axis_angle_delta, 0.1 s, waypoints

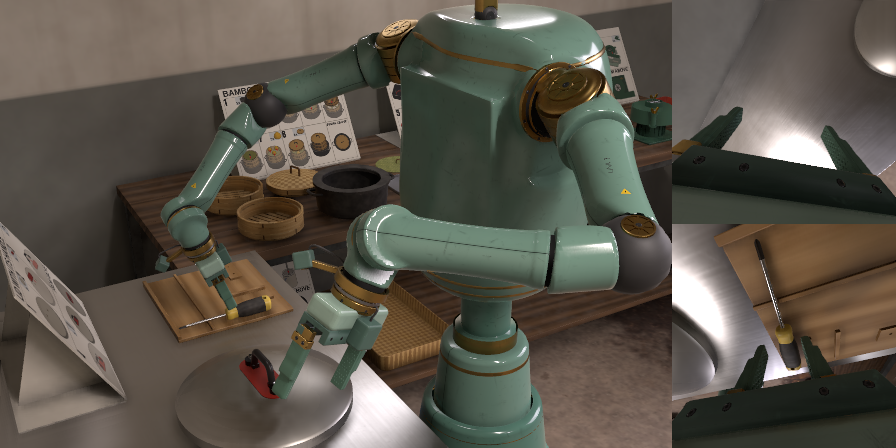R 410 -351 62, -33 3 -94, -7 -100 -1, 47. L 521 326 299, 47 -8 -88, -83 -37 -41, 110. Base. Camera 874 1126 913, -40 -82 -41, -89 46 -3

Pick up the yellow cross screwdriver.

right position: 0.0 0.0 0.0; rotation: -0.50 -0.54 0.68 0.4
left position: -0.1 0.0 0.0; rotation: -0.32 0.14 -0.94 0.5
base: 0.0 0.0 0.0
